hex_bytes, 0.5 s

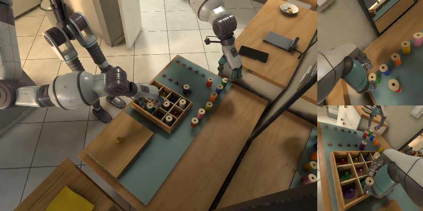R -52 813 510, 1 100 3, 99 -2 13, 33, tips 21 31 153, 31 83 154, 6 85 154. L 342 795 669, -2 100 0, -61 -2 79, 41, tips 21 -27 153, 30 -89 154, 6 -89 154. Camera 899, -1 85 52, 100 1 0

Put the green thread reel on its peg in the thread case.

60B7A942C8127F29AAA528008008007F38188008008108007D67D184D80E7FB817A70800800800800800800800800800
